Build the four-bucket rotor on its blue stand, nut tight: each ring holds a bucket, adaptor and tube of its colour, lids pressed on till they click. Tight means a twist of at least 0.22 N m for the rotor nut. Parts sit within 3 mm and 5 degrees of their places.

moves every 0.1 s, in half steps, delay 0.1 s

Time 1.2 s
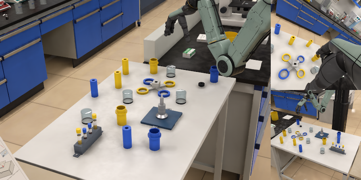C527 R546648688500600500433500574115t519487648i527625649m505626650r484626645e599660626

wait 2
Ri501500500m501500500r500488501
Ri502500500m502500500r500451492
Ri503500500m502500500r502430465
Rm502500500r503440438
Rr504472445
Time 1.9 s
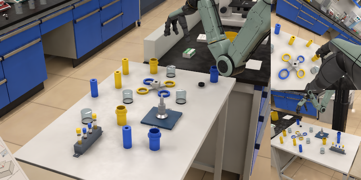C527 R546648688500600500433500574115t519487648i529625649m507626650r483576636e599660626

hold
Rr500500491
Ri500499500
R493514504500496500500t500504501i500494501m500496500
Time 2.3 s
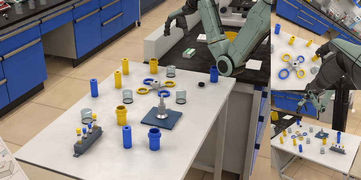C527 R546648688500600500433500574115t519487647i530625649m508626650r487548581e599660626

R482534509500490500500t500507501i500491501m500493500
R471556514500482500500t500510501i500489500m500490500
R463574520500478500500t500510500i500489500m500489500
R458584523501474502500t500510500i500490500m500489500
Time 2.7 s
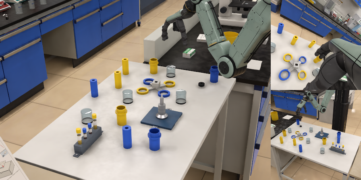C527 R543655690500600500427500568104t520494649i530615650m508619650r487548580e601661625

R453588523501472502500t500510500i500490500m500489500
R453592523501472502500t500511500i500489500m500489500
R453592523501474502500t500511500i501490500m500489500
R458594523501474502500t500510500i501496500m500495500
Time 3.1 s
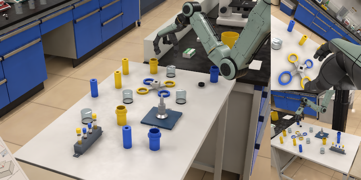C527 R533674695501600499414501552077t520507649i530602650m508605650r487548580e602662623

R461594521502476504500t500503500i500497500m500495500
R467588518504480503500t500503500m500496500
R474580515503484501500t500502500i500497500m500497500r500500499
R482566509501490502500t500513499i499492499m500494499r500500497
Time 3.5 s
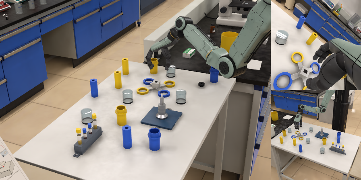C527 R523697700501600499406501534061t520515649i531596650m508596650r487548580e600660626

R491548504t500501500i500500499m500499500r500500499
R496528502503498501500i500502500r500500501
R500512500503498501500
Rm500501500
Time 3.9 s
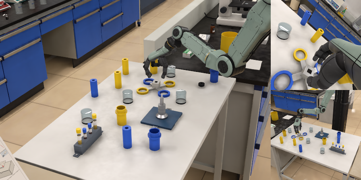C527 R521706701501600500405501531055t520519649i530594649m508594650r487548579e599660626

hold
Rt500501500
R500516500t500504500i500496500m500496500
R498542501t500508500i500493500m500492500
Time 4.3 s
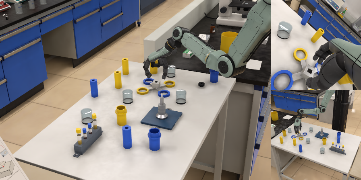C527 R521706701500600500405500530058t520517649i531595650m508595650r487548580e600660626

R498550501t500510500i500490500m500490500
R500538500t500511500i500489500m500489500
R500522500t500510500i500489500m500489500
R502512499t500510500m500496500
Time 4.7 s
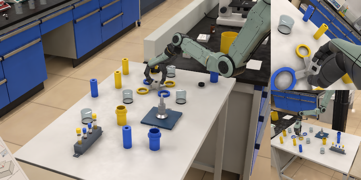C527 R521715701500600500405500530038t520527649i531585650m508585650r487548580e600660626

R502506499t500504499i500498499m500498499r500500499
Rt501515496i499494498m500493497r500500497
Rt502525492i498488496m500488495r500500496
Rt502526491i498486496m499487495
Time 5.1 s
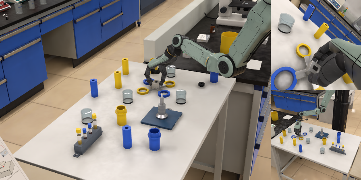C527 R521716701500600500405500530034t520530649i531583650m508583650r487548579e600660626

Rt502528491i498485496m499485495r500500496
R501490497
R502468495t503527492r500500497
R500444482500502500500r500501497
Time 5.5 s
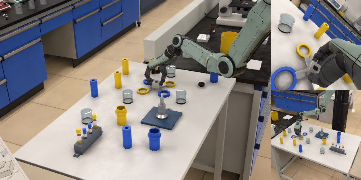C527 R521716701500600500405500530032t519530648i530582650m508582650r487548574e600660625

R500430464
R501428444500502500500r500501497
R503432428
R504444418499504498500r500501497
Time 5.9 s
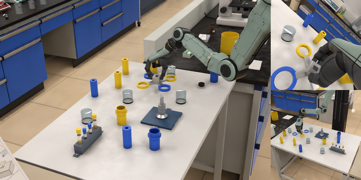C527 R521701691500600501405500532032t520530648i530581650m508581650r487550570e603664617

R503450414
R502452412498504501500
R503452410498504501500r499502499
R504452411
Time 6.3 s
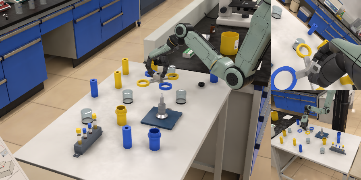C527 R522692675500600501406499535032t520530648i530581650m508581650r487550568e606667609

R504452411497502499500
R504452411497504499500
R504452411499504498500
R503456410499504498500
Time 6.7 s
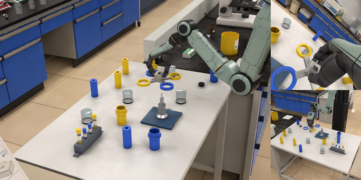C527 R523682655500600500407499537032t520530648i530581650m508581650r486552567e610669601

R503460410
R503470414498502501500
R502484421498504501500
R503502434
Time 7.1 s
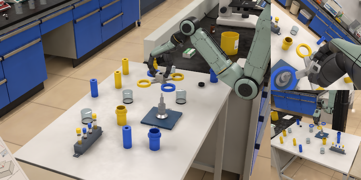C527 R524674634499600501408499540032t520530648i530581650m508581650r486552567e614671593

R502518450
R502528468
R502532486
R502522495498502501500
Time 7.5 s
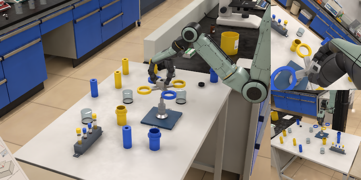C527 R525679624500600501409500541032t520530649i530581650m508581650r486552567e620671589

R500508500
R500500500500500500500
hold
hold
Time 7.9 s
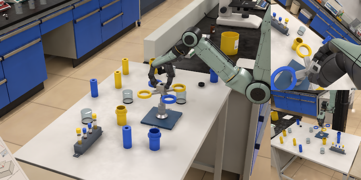C527 R525681624500600500409500541032t520530648i530581650m508581650r486552567e621671589

R502498499500498500500t501528491
R502500499500496500500
R502502499500496500500
R500506500
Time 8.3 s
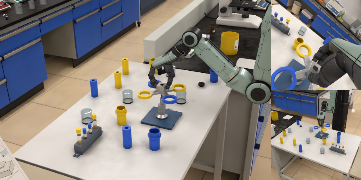C527 R525682623500600500408500540032t519530648i530581650m508581650r486552567e621672589

R500508500
R500508500
R500508500
R502508499
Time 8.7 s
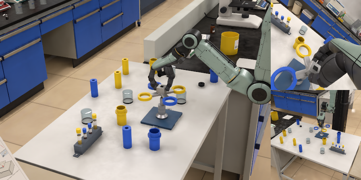C527 R525684624500600500408500539032t519530648i530581650m508581650r486552567e622672588

R502508499
R500508500
R500508500
R500508500
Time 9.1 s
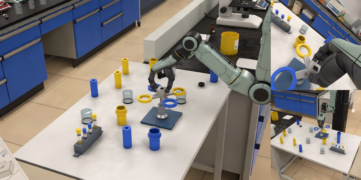C527 R525687624500600500408500539032t519530648i530581650m508581650r486552567e624672588

R500508500
R502508499
R502508499
R500508500
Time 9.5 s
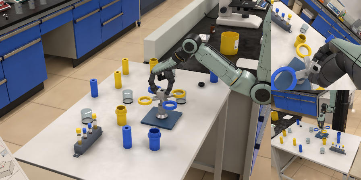C527 R525689623500600500408500539032t519530648i530581650m508581650r486552567e625672587

R500508500
R500508500
R502508499
R502508499
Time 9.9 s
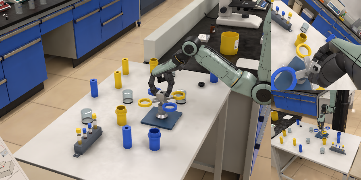C527 R525692624500600500408500539032t519530648i530581650m508581650r486552567e626672587

R500508500
R500508500
R502508499
R502508499
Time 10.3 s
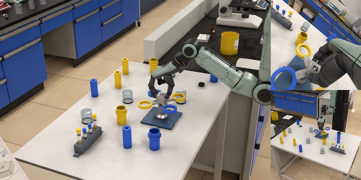C527 R525694623500600500408500539032t519530648i530581650m508581650r486552567e627672586

R500508500
R500508500
R502506499
R502504499
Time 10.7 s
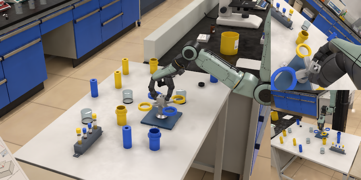C527 R525697623500600500408500539032t519530648i530581650m508581650r486552567e628672586

R500500500
hold
hold
R500500500500504500500
R500500500500506500500
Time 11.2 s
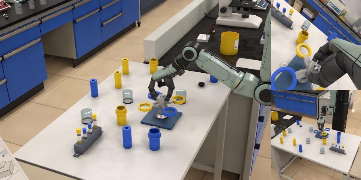C527 R525697623500600500408500539032t519530648i530581650m508581650r486552567e629672586

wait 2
Rt502521495i499490498m500489497
Rt501507499i500497500m500496499
Rt500499500i500501500m500501500
R500502500
Rm500501500
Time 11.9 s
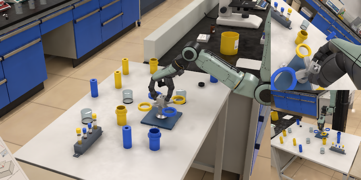C527 R525697623500600500409499542035t519528649i531583650m508583650r486552567e629672586

R502498499t500500499i500501500
R500492500t500498500i500503500m500503500
R500484500t500493500i500507500m500507500r500498503
R501468502500502500500t500492500i500509500m500509499r500499506
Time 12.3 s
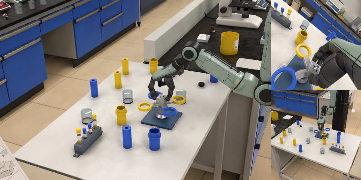C527 R525696623500600500409500542039t519527648i530585650m508585650r486552567e628672586

R504454505t500494500i500506500r500499506
R512454516500504500500m500503500r501499507
R523464533499506498500r501499506
R536482551499510498500r500498505
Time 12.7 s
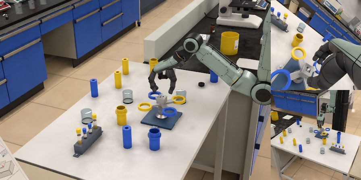C527 R527687626499600500410499544053t519520648i531592650m508593650r486550575e626672587

R546500567500514500500m500499500r500499503
R552514575500514500500
R556522578502516499500
R556526579502516499500
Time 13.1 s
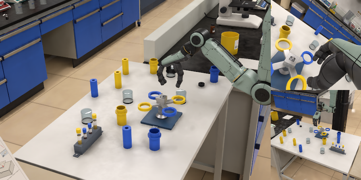C527 R537687641499600499415500553053t519520648i531592650m508592650r487549579e627672587

R556526579502516499500
R556528579502518499500
R556528579501518497500
R556528579501516497500
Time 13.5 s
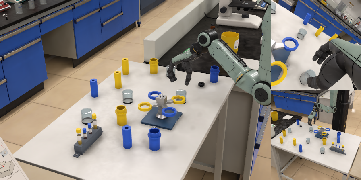C527 R550693659499600499422500563053t519520648i531592650m508592650r487549579e628672585

R555526580502516499500
R555526580502516499500
R556526579504516498500
R556526579504516498500
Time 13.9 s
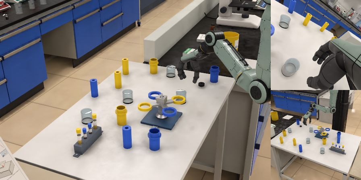C527 R562699676499600499430500572053t519520648i531592650m508592650r487549579e626672588

R555526582502518499500
R555526580502518499500
R553526577502516499500
R548530566501514497500
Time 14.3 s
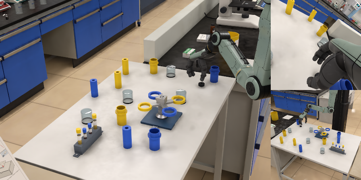C527 R576706696499600499441500581053t519520648i531592650m508592650r487549579e623671596

R537534553501510497500
R521534534504506498500
R511532517504504498500
R503520505
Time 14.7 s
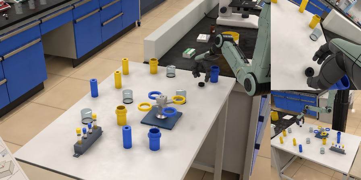C527 R582713705500600499446500584053t519520648i531592650m508592650r487549579e623671600

R500506500
hold
hold
R500516500t500502500i500498500m500498500
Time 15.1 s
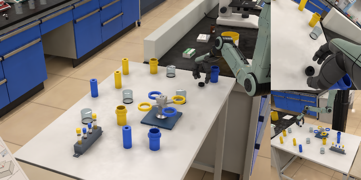C527 R582714705500600500446500584053t519520648i531592650m508592650r487549579e623671600

R500532500t500505500i500495500m500495500
R500532500t500508500i500492500m500491500
R500520500t500510500i500490500m500490500
R500510500t500510500i500489500m500489500
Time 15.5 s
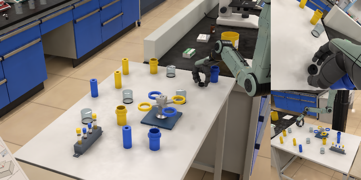C527 R582720705500600500446500584038t519527648i531584650m508584650r487549579e623671599

R500506500t500510500i500489500m500489500
Rt500510500i500489500m500489500
Rt501504499i500498499m500498498
Rt502518494i498493497m500493495r500500497
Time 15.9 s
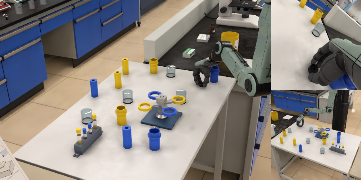C527 R582720705500600501446500584026t519531650i531576651m508576652r487549579e623671599

Rt504532488i498488494m499488492
Rt504533487i498485494m499485493r500500496
Rt504533488i498482494m499483493r500500497
R499486498r500500497
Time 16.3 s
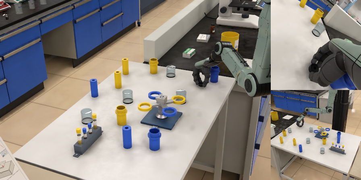C527 R582721705500600500446500584023t520535648i532577649m508577649r487549575e623671599

R497464495r500500497
R490448485500498500500r500501497
R478442468500494500500
R463446451498490501500r500501497
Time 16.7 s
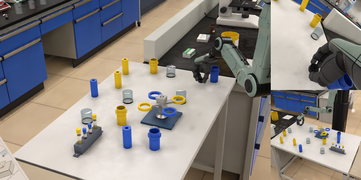C527 R579711701500600501445500583023t519534648i532576650m508576649r487550572e623671597

R454454438498488501500
R447462428500486500500r500501497
R444468422500486500500
R444472422498486501500
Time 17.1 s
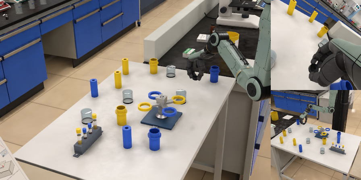C527 R570703688500600501438499578023t519534648i532576650m508576649r487551569e624671592

R444472422498484501500
R444472422498484501500
R444472422498484501500
R444474421498486501500
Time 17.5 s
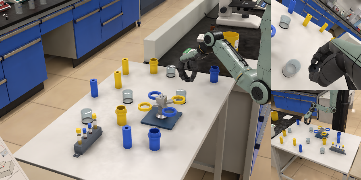C527 R556696668501600501428499570023t519534648i532576650m508576649r487551568e627672586

R444474422496486502500
R444472422496484502500
R444472422498484501500
R444472421498484501500
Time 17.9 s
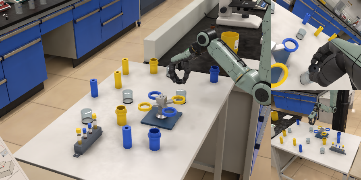C527 R546690653500600501422500562023t519534648i532576650m508576649r487551568e628672585

R442472422498486501500
R443472423498486501500
R445472424498484501500
R452480432498486501500
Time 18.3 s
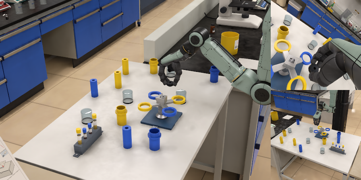C527 R534684636500600501416500554023t519534648i532576650m508576649r487551568e626672587

R459488442498488501500
R467502456496492502500
R481518474498496501500
R492520488498498501500
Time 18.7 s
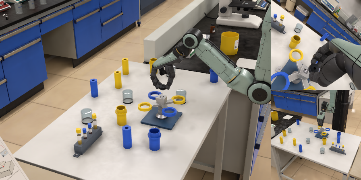C527 R525683624500600500412500547023t519534648i532576650m508576649r487551568e622672588

R497510495498498501500t505533488i496482494m500484494r500501499
R500502500
hold
hold
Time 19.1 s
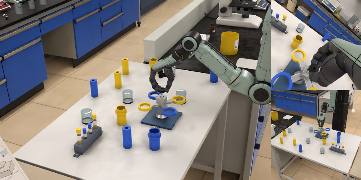C527 R525685623500600500411500546023t520534648i531577650m509577650r487552567e623672588

R500500500
R498504501
R498508501
R498510501
R500510500
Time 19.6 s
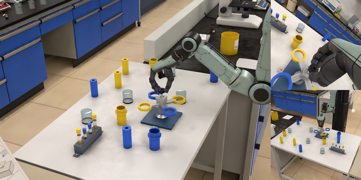C527 R525686624500600500411500546023t520534648i531577650m509577650r487552567e624672588

R502510499
R502514499
R500500500
hold
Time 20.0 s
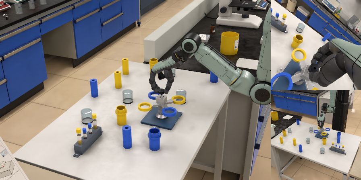C527 R524687624500600500411500546023t520534648i531577650m509577650r487552567e624672588

hold
hold
hold
hold
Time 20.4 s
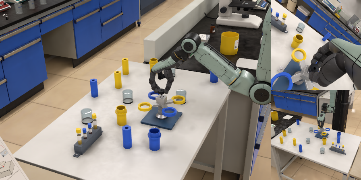C527 R524687624500600500411500546023t520534648i531577650m509576650r487552567e624672588

R500496500
R500492500
R500492500
hold
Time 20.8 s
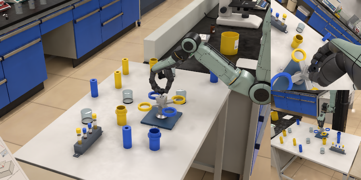C527 R524687624500600500411500546023t520534648i531577650m509576650r487552567e624672588

hold
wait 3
R501502502
R501506502
R502510499
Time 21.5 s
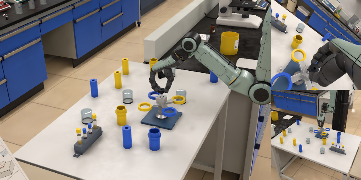C527 R525687624500600500411500546023t520534648i531577650m509576650r487552567e623672588

R502512499
R500512500
R500500500
hold
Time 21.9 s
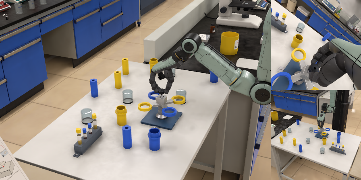C527 R525687624500600500411500546023t520534648i531577650m509576650r487552567e624672588

hold
hold
hold
hold
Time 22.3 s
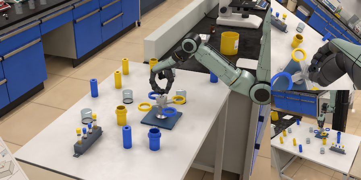C527 R525687624500600500411500546023t520534648i531577650m509576650r487552567e624672588

R500494500
R500490500
R500492500
R500496500
